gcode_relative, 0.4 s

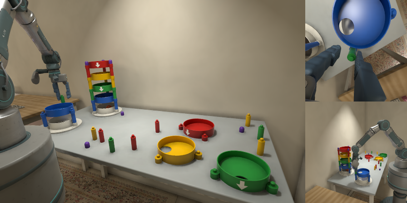R 490 321 158, 0 0 -100, -62 79 0, 42. Base. Camera -180 -664 397, 86 43 -28, 43 -90 -6

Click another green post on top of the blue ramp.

G91 G1 X-6.6 Y-14.9 Z50.0 A0.0 B0.5 C-2.0 S42.1
